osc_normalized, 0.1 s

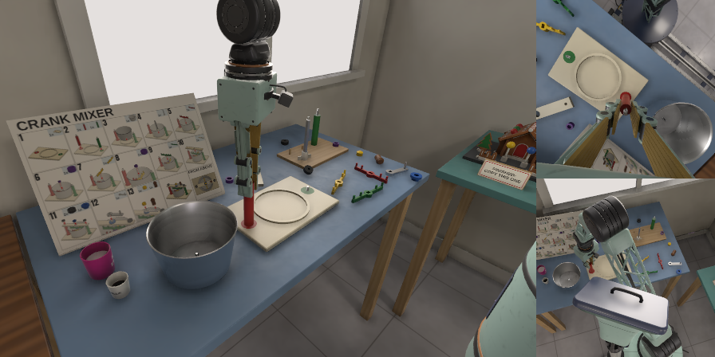R 533 399 132, 0 1 -100, -74 67 0, 24. Base. Camera -10 607 488, 78 -37 -51, -41 -91 3

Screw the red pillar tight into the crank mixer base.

[0.000, 0.000, 0.000, 0.001, 0.001, 0.005, 0.60, 0.000, 0.000, 0.000]
